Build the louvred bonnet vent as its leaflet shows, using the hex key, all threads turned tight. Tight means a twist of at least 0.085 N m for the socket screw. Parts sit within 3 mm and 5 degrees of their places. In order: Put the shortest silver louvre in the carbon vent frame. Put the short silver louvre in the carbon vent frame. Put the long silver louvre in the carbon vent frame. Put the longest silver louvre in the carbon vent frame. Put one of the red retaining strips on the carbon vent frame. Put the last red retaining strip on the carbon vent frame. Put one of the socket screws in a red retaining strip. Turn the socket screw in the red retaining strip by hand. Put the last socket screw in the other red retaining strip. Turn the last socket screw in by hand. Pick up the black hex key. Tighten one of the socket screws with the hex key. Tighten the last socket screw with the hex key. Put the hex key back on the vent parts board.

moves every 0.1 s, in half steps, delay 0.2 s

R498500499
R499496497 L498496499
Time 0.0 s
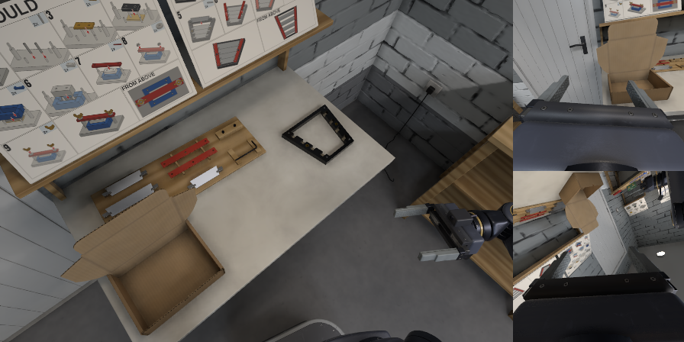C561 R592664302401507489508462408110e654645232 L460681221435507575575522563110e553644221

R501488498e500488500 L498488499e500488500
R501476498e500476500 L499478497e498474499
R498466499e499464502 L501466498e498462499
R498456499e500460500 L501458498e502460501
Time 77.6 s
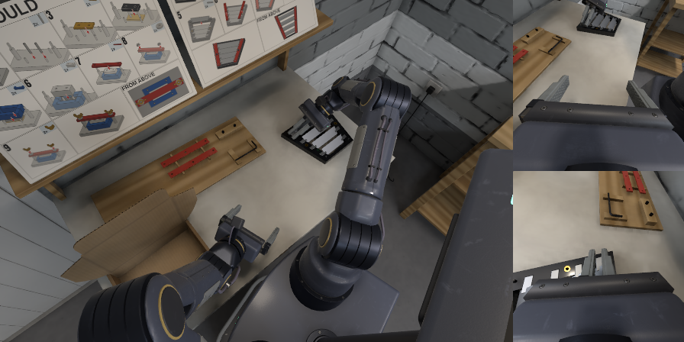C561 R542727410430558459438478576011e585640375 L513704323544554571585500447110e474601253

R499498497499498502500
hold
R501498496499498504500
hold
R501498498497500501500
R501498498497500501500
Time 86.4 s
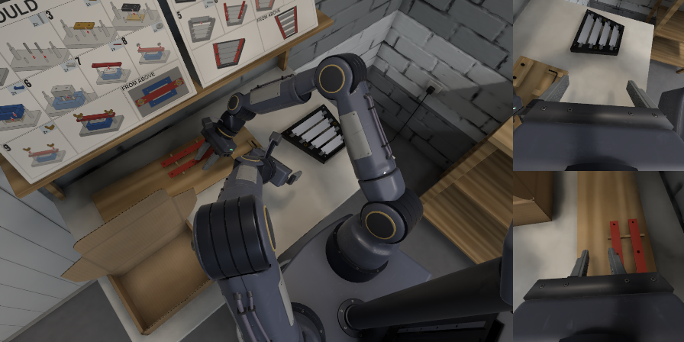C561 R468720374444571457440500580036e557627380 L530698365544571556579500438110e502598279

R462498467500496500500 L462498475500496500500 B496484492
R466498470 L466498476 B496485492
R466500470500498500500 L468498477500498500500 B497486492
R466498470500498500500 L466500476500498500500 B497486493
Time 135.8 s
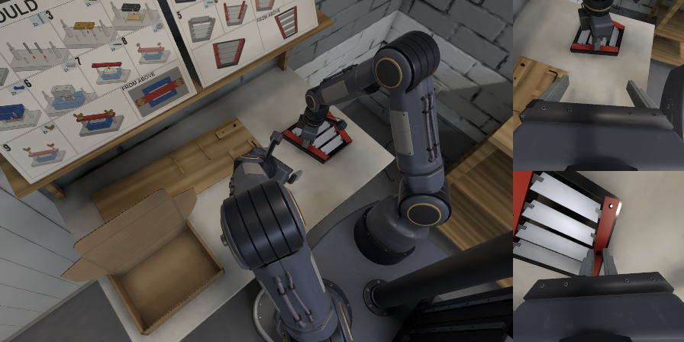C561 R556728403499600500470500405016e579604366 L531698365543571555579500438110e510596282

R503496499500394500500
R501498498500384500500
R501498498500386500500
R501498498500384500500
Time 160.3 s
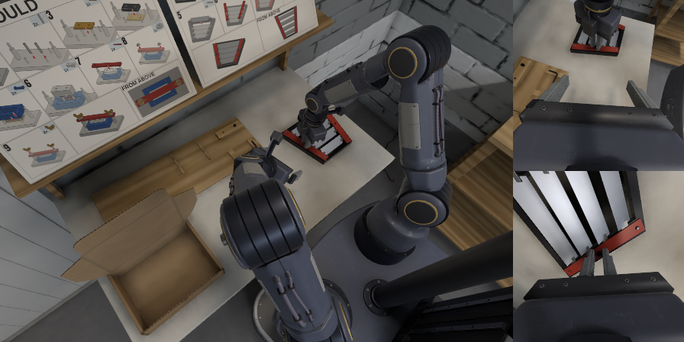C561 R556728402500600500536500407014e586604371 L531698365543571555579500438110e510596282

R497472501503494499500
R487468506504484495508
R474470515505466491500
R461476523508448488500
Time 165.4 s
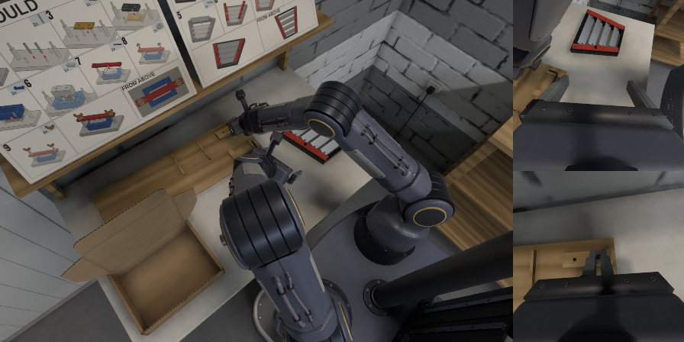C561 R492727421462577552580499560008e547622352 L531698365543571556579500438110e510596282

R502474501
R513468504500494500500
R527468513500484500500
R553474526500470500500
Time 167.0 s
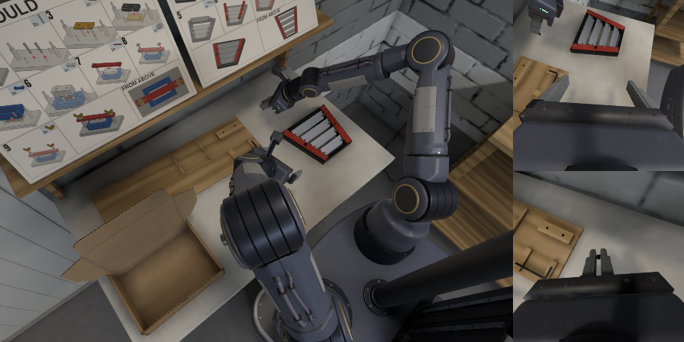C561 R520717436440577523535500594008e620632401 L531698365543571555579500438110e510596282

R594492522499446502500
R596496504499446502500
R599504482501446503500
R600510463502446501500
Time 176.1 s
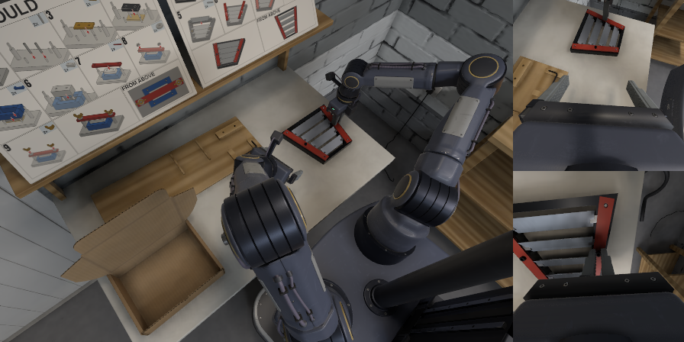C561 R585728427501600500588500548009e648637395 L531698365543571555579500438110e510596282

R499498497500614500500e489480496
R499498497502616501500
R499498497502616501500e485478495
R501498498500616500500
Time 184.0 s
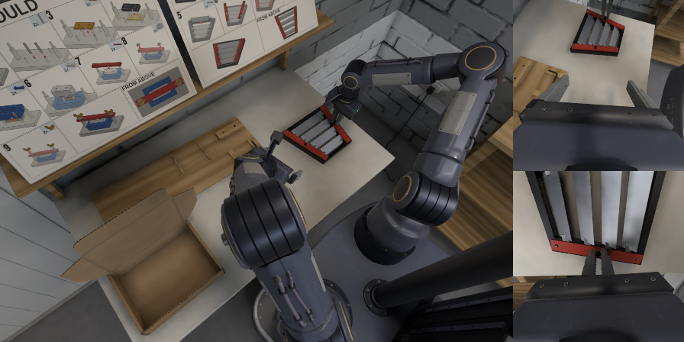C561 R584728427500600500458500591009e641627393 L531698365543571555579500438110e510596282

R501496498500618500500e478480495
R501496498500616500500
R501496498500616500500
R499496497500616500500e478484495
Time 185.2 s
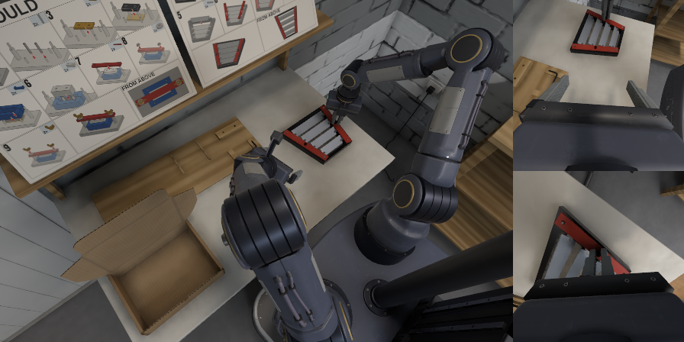C561 R585728427500600499590500457009e627616389 L531698365543571555579500438110e510596282

R501496496500618500500
R501496498500618500500
R501496498500616500500e477490493
R501496498502618501500
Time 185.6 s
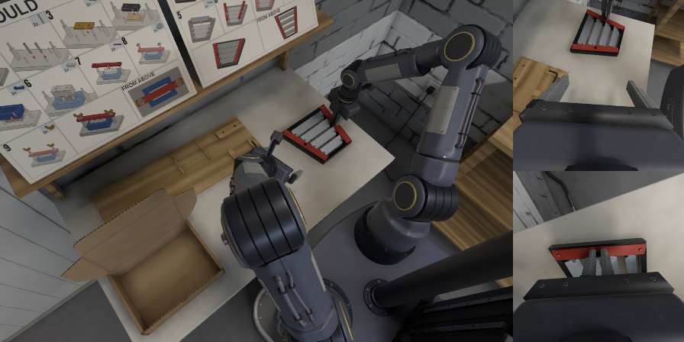C561 R585728427500600499517499402009e622613387 L531698365543571555579500438110e510596282

R501496498503618499500
R499496497500612500500e455484490
R499496497500576500500
R499496497500528500507
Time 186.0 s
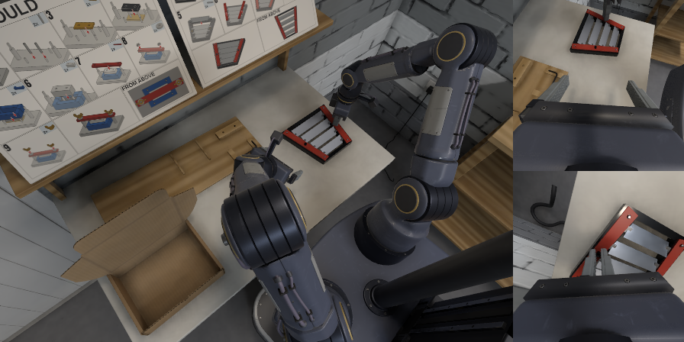C561 R585728427500600500445500417009e615610385 L531698365543571555579500438110e510596282

hold
hold
hold
hold
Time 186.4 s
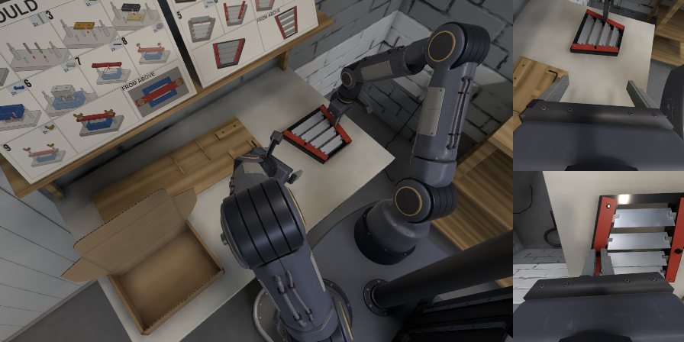C561 R584728427499600500428499431009e613609385 L531698365543571555579500438110e510596282

hold
R501498498500494500500
R501496498500458500500e492498498
R501494498500414500500
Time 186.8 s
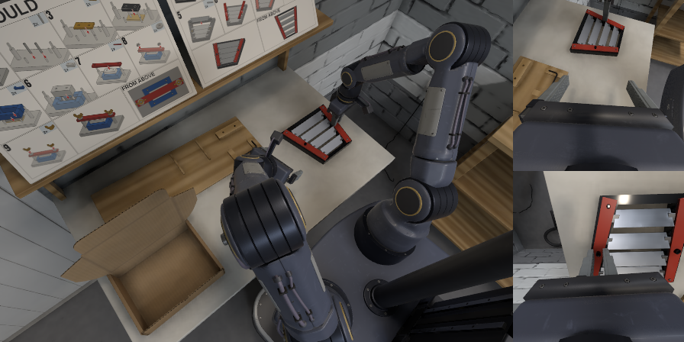C561 R584728427499600500428499430016e613609385 L531698365543571555579500438110e510596282

R499496497502388501500
R501498496502386501500
R501498496500384500500
R501498498500382500500e530514510
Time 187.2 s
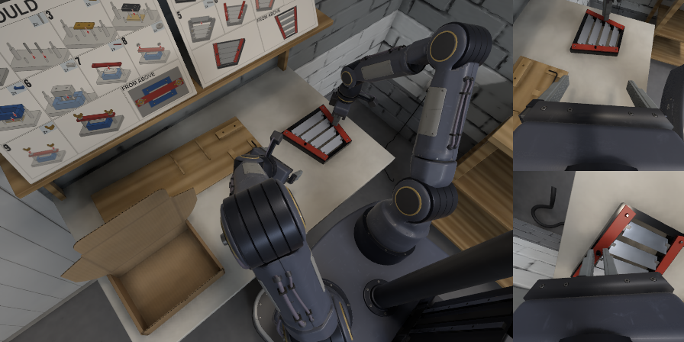C561 R584728427499600500492500400016e616610385 L531698365543571555579500438110e510596282

R501498498500382500500
R501498498500384500500
R499498497500384500500e526514511
R501498498500384500500
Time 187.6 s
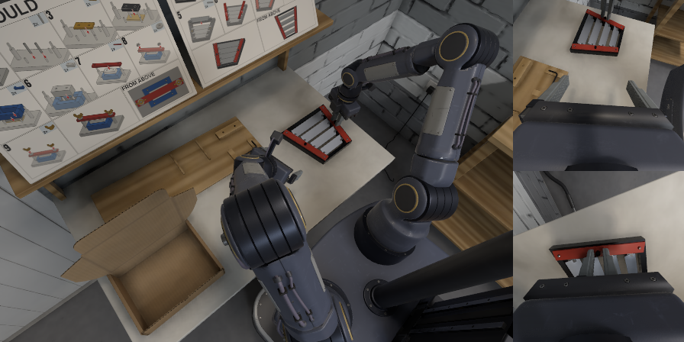C561 R585727427500600499571500429016e622612387 L531698365543571555579500438110e510596282

R501498498500384500500
R501500498500384500500
R499500497500386500500e527518509
R501498496500382500500
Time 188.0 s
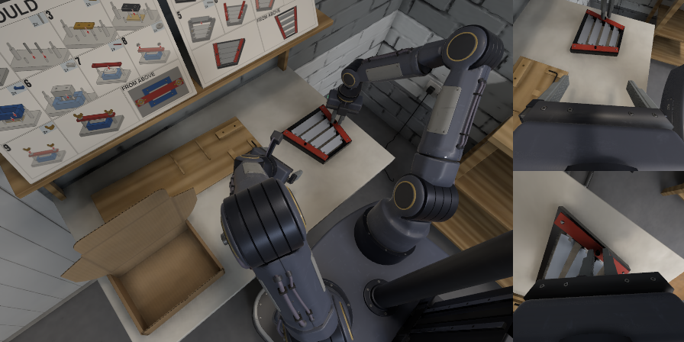C561 R585728427500600499600500506016e627615388 L531698365543571555579500438110e510596282

R501498498500384500500
R499498497500386500500
R499498497500384500500e525520508
R501498498502384501500
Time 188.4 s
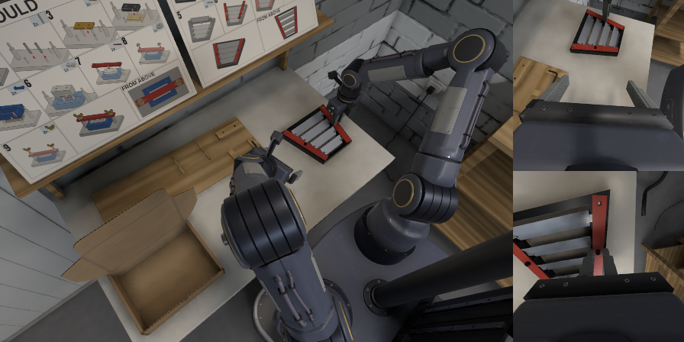C561 R585728427500600499569500572016e632618390 L531698365543571555579500438110e510596282

R501498498502382501500
R501498496500382500500e523520507
R499498497500382500500
R501498498500384500500
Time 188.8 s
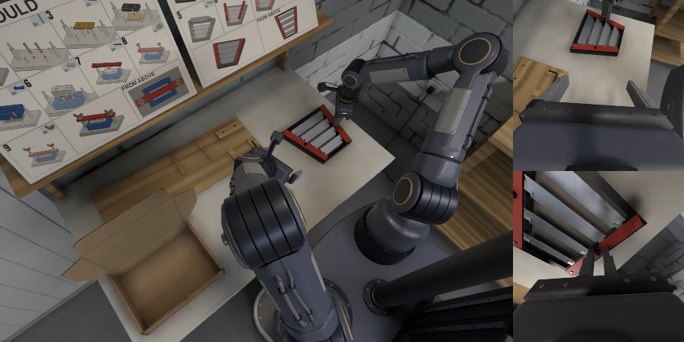C561 R585727427500600500491500600016e637622391 L531698365543571555579500438110e510596282

R499498497500382500500e521524507
R501498498500384500500
R501498498502384501500
R499498497502384501500e521524507
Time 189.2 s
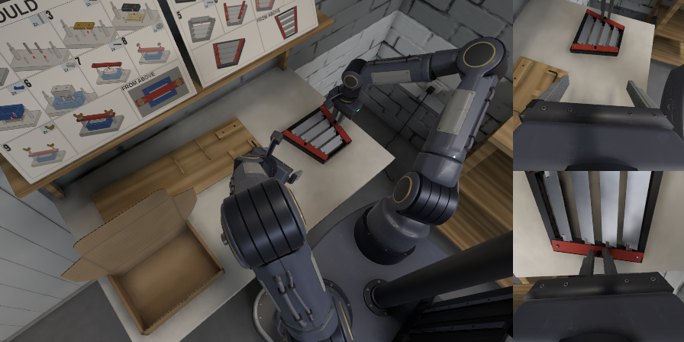C561 R584727427500600500419500559016e641627392 L531698365543571555579500438110e510596282

R499498497500384500500
R501500498500382500500e522536509
R501500498500382500500e525538508
R499502496500390500500
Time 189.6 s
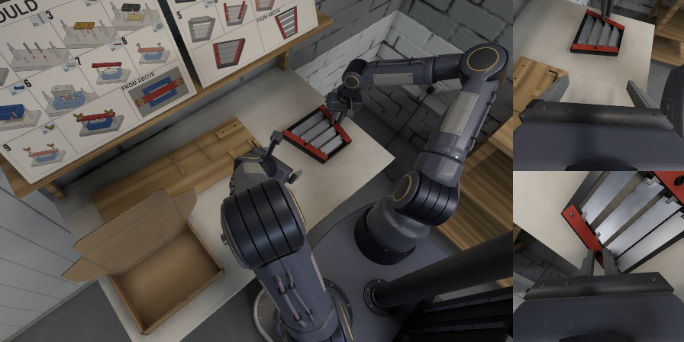C561 R585727427500600500403500478016e646632394 L531698365543571555579500438110e510596282

R499502497500426500500
hold
R501498498
hold
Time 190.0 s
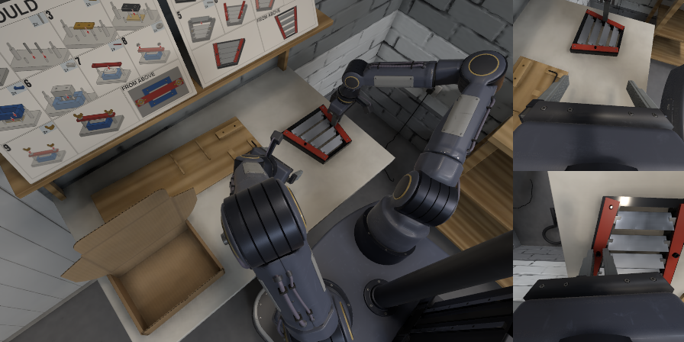C561 R585728427500600500436500424016e648637395 L531698365543571555579500438110e510596282

R501498498502500501494
hold
R499498496500500500500
hold
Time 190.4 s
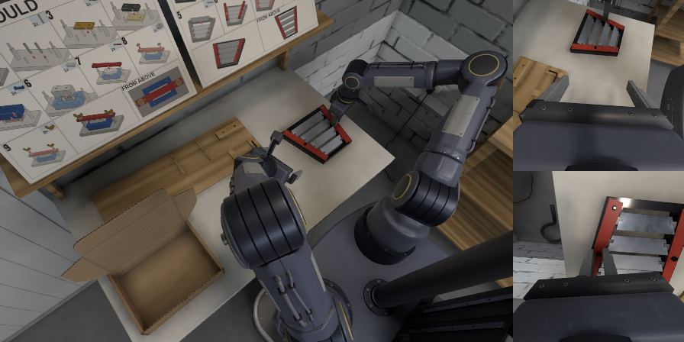C561 R585728427499600500436500423011e648636394 L531698365543571555579500438110e510596282

R501498498500500500497
hold
R501498498500506500500
R501498498500542500500e496498501
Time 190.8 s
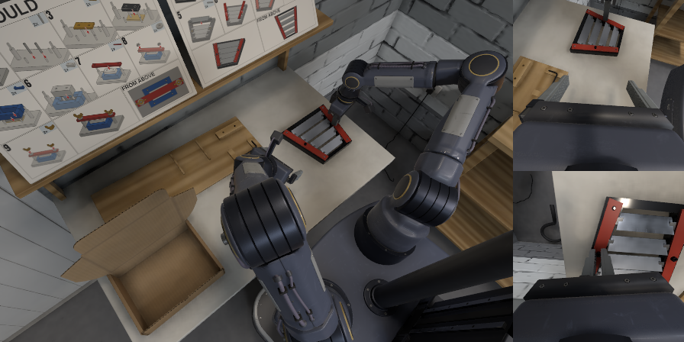C561 R585728427499600500435500424009e648636395 L531698365543571555579500438110e510596282

R501498498501586498497
R501498498503612499500
R501498498503616499500e484478497
R501498498500616500500
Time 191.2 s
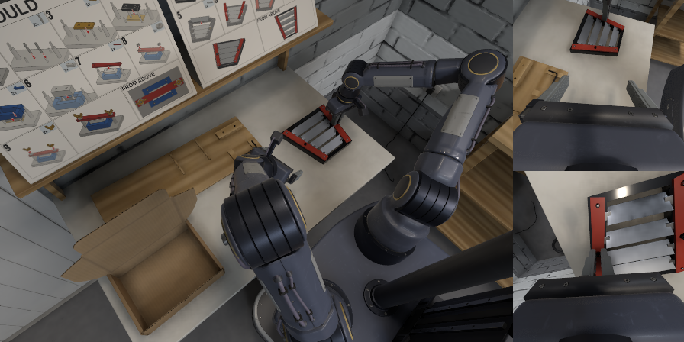C561 R584728427500600500406500465009e646633394 L531698365543571555579500438110e510596282

R501498498500618500500
R501498498500616500500e480478496
R501498496500618500500
R501498496501616498500e480482496
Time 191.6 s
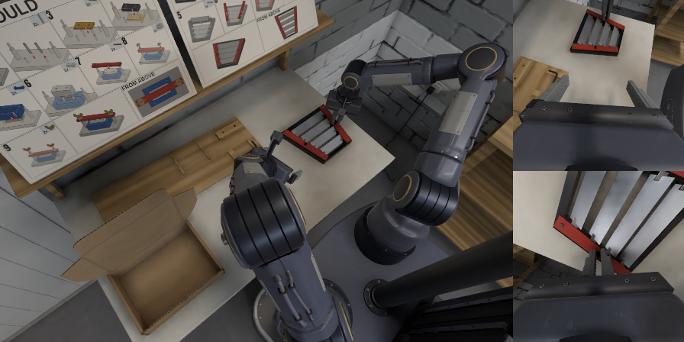C561 R584728427500600500418500557009e643629393 L531698365543571555579500438110e510596282

R501498496501616498500
R501498496500618500500
R501496498500618500500
R501496498500618500500e480482496
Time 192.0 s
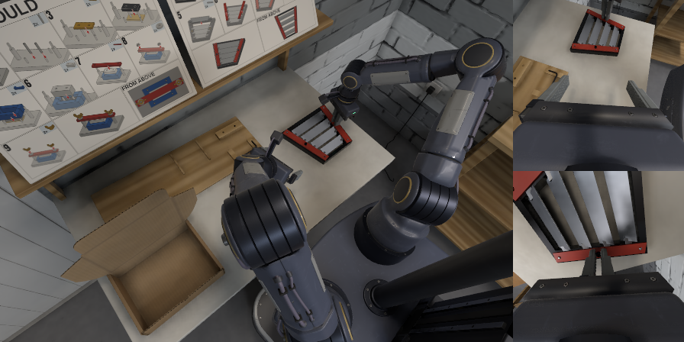C561 R585728427500600500489500599009e638624392 L531698365543571555579500438110e510596282

R499496497500616500500
R499496497500616500500
R499496497500618500500e478484495
R499496497500616500500
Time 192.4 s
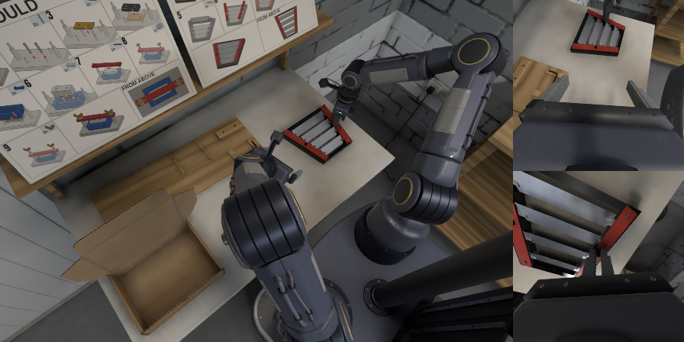C561 R585728427500600499559501581009e634620391 L531698365543571555579500438110e510596282

R501496498500618500500
R501496498500618500500
R499496497501614498500e477486494
R499496497501616498500
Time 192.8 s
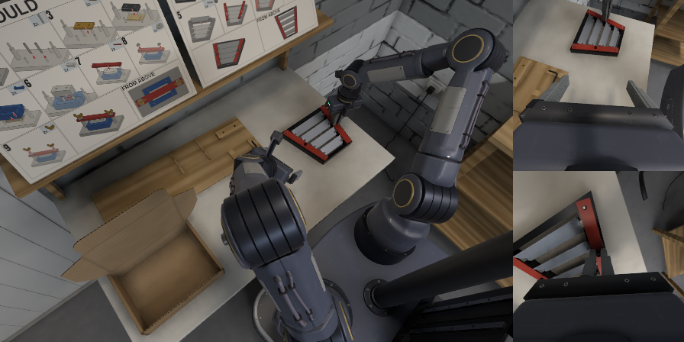C561 R585728427499600499600501498009e629616389 L531698365543571555579500438110e510596282

R499496497500616500500
R501496498502616501500
R501496498502618501500e477488493
R501496498500616500500
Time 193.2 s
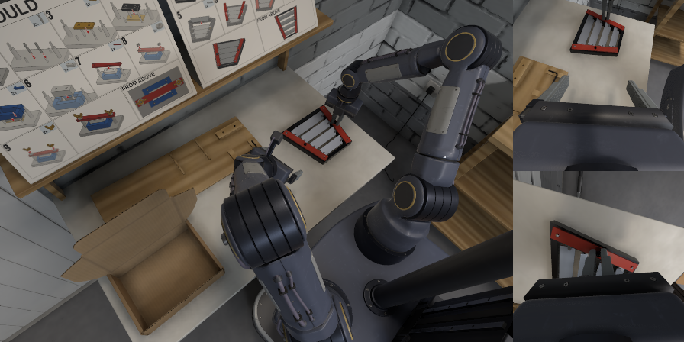C561 R585728427499600500564500423009e623613388 L531698365543571555579500438110e510596282

R501496498500616500500
R501496498500618500500
R501496498502616501500e473490493
R501496498501616498500
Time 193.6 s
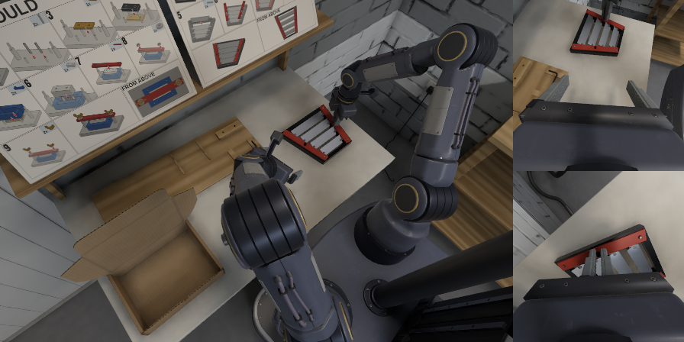C561 R584728427499600500484500401009e618611386 L531698365543571555579500438110e510596282

R501496496501608498500e455488490
R499496497500572500500
R499496497502530501507
hold
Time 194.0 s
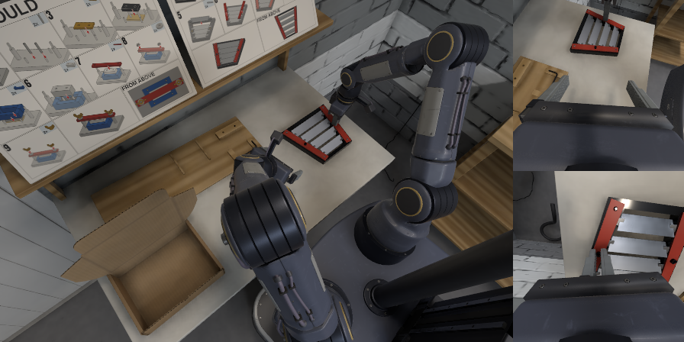C561 R584728427500600500430500429009e611609384 L531698365543571555579500438110e510596282

hold
hold
R501498496500494500500e492500499
R501496498500458500500e492498498
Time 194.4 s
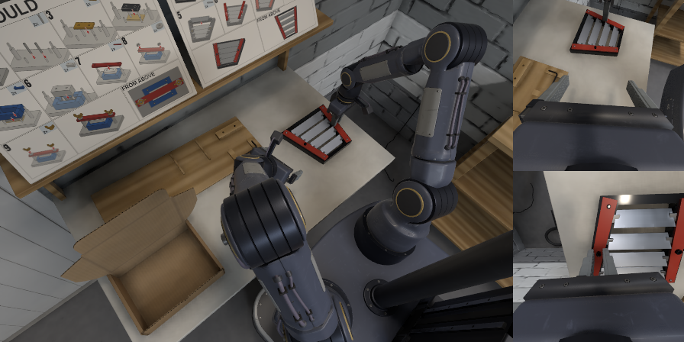C561 R584728427500600501428500431016e610608384 L531698365543571555579500438110e510596282

R499494497500414500500
R501494498500390500500
R501496496500386500500
R501498498500384500500
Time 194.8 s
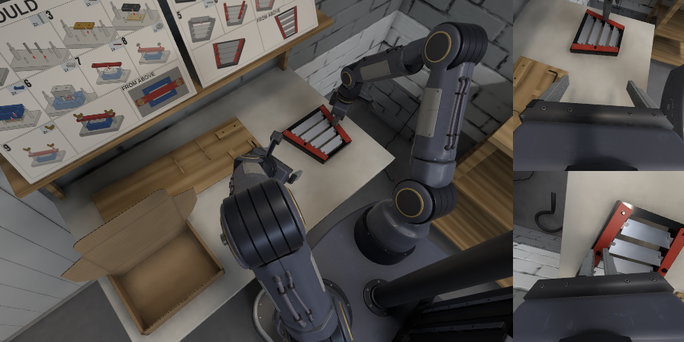C561 R584727427499600501472500404016e612609384 L531698365543571555579500438110e510596282

R499498497500384500500
R499500497500384500500e530514510
R501498496500384500500
R501498496500386500500
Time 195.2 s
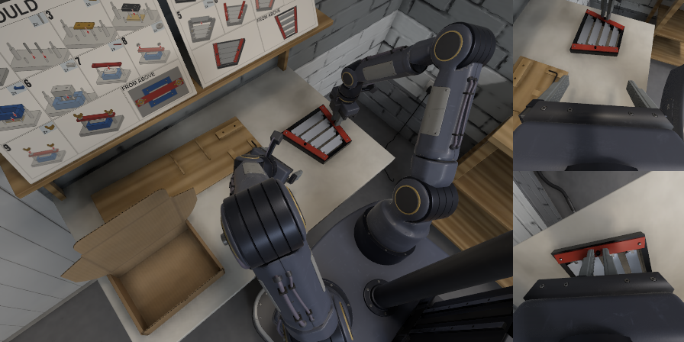C561 R584728427499600500563500422016e618611385 L531698365543571555579500438110e510596282

R501498498500384500500
R501500498500384500500e528516511
R501498498500382500500
R501498498500384500500
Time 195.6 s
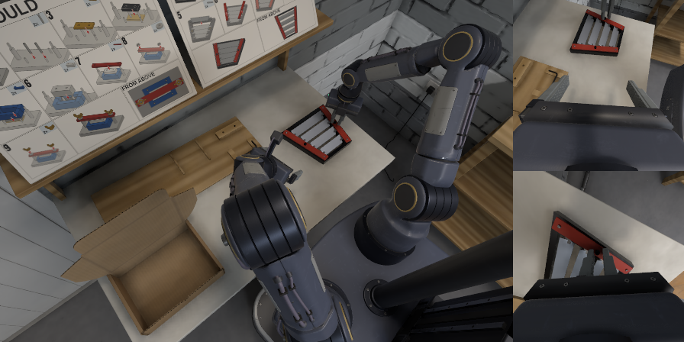C561 R585728427499600499600501495016e624613387 L531698365543571555579500438110e510596282

R499498497500382500500
R501498498500382500500e524518510
R501498498500384500500
R501498498502384501500
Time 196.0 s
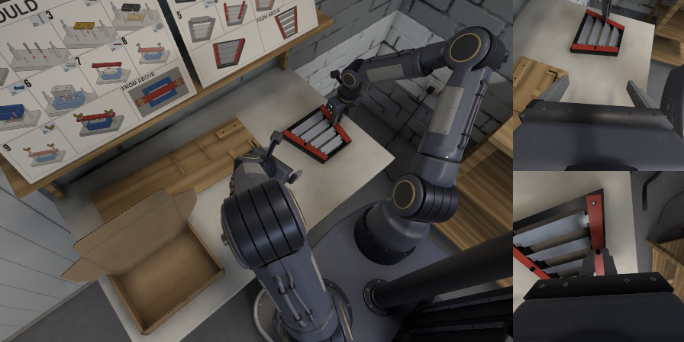C561 R585727427500600499569501572016e629616389 L531698365543571555579500438110e510596282

R499498497502382501500e523520507
R499498497500384500500
R501498498500384500500
R501498498500384500500
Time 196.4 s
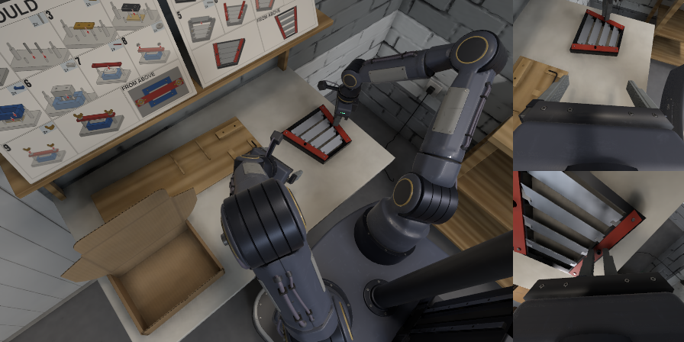C561 R585728427500600499501501600016e634620390 L531698365543571555579500438110e510596282

R501498496501384498500e522522509
R501498498500384500500
R501498498500384500500
R499500497502386501500
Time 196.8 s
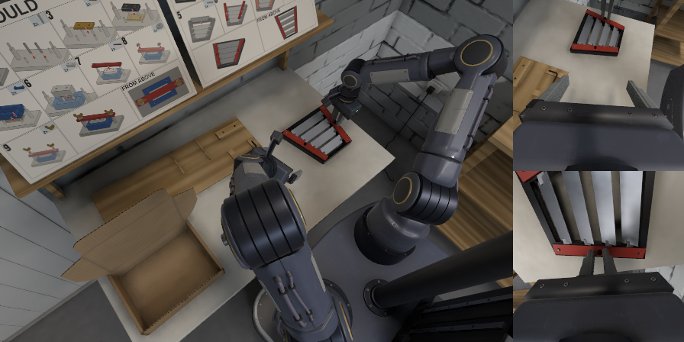C561 R585727427501600500425501567016e639624392 L531698365543571555579500438110e510596282

R499498497502384501500e522524505
R499498497500384500500
R501498496500382500500e525534508
R501500498500382500500
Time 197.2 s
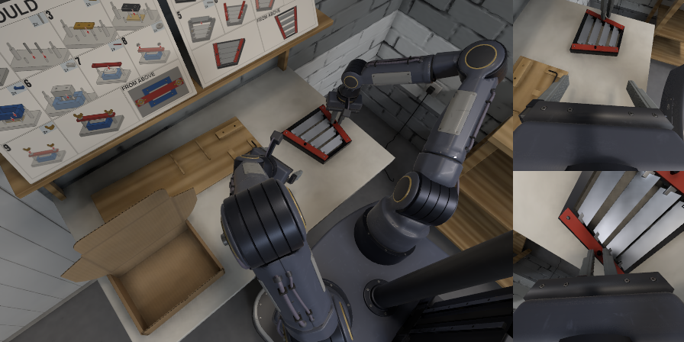C561 R585728427500600500401500489016e643629393 L531698365543571555579500438110e510596282

R501504498500390500500e520534509
R499504497500428500500
R499502496500470500500
R499498497
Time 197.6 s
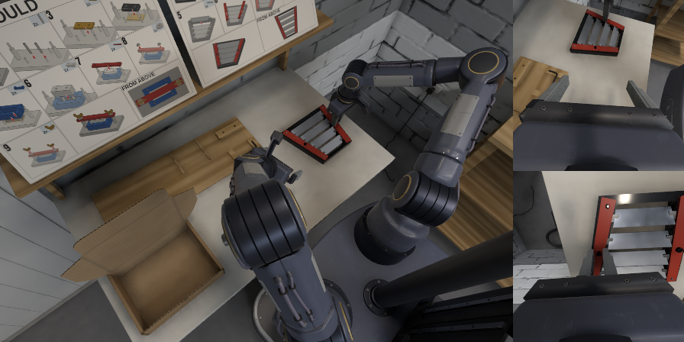C561 R585728427500600500434500425016e647635394 L531698365543571555579500438110e510596282

hold
R501498498500500500494
hold
hold
hold
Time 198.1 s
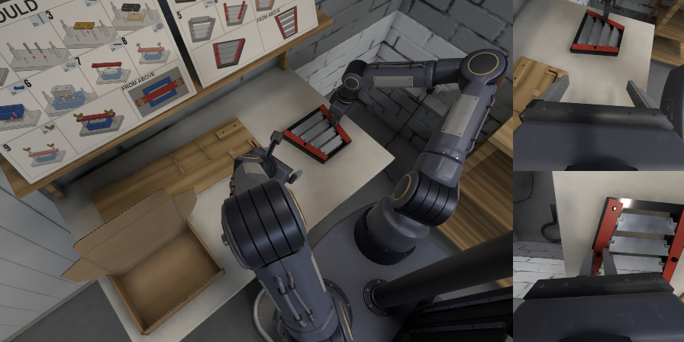C561 R585728427500600500436500423016e647635394 L531698365543571555579500438110e510596282

R501498498500500500497
hold
R499498497500506500497
R499498497500544500500
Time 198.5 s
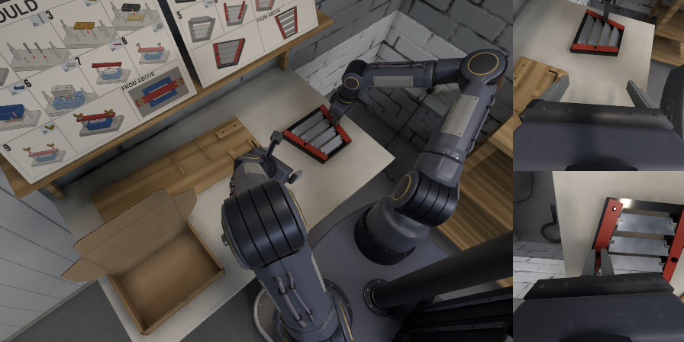C561 R585728427500600500436500423009e647635394 L531698365543571555579500438110e510596282

R499498497500588500500
R501498498500612500500e484480497
R501498498500616500500
R501498498500618500500
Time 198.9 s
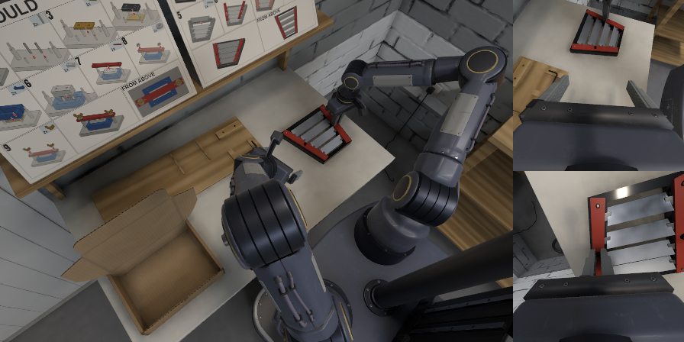C561 R584728427500600500406500465008e645632394 L531698365543571555579500438110e510596282

R503498499501616498500e482480496
R503498499501618498500
R501496498500618500500
R501496498500618500500e480480496
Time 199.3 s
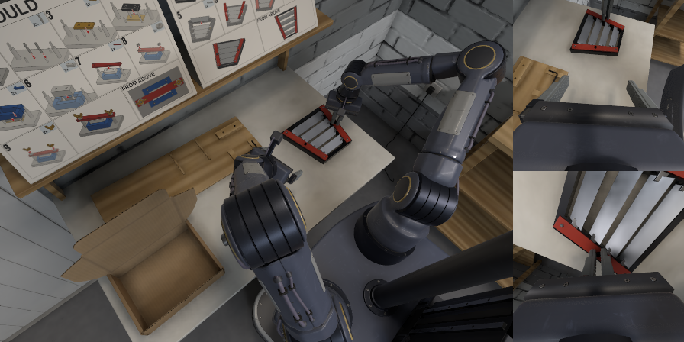C561 R584728427500600500412500548008e641627393 L531698365543571555579500438110e510596282

R501496498501616498500
R501496498501618498500
R501496498502616501500
R499496496500616500500e481484494
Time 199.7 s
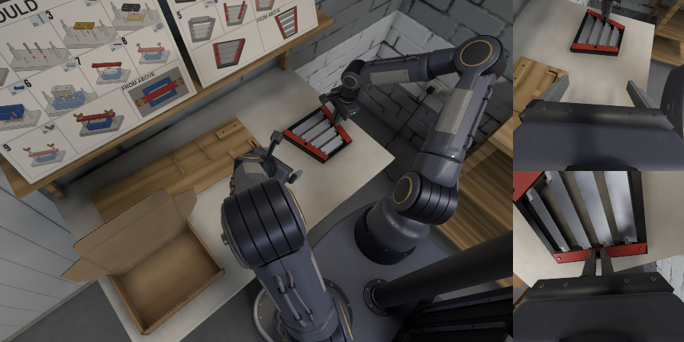C561 R585728427500600500479500598008e636622392 L531698365543571555579500438110e510596282

R499496496500616500500
R499496497500614500500
R499496497500616500500
R499496497500618500500e478486495
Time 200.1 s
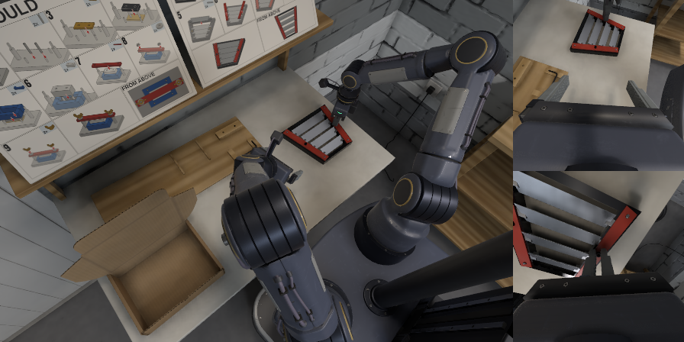C561 R585729427500600500568500574008e632619390 L531698365543571555579500438110e510596282

R499496497500616500500
R501496498500618500500
R501496498500616500500
R501496498501616498500
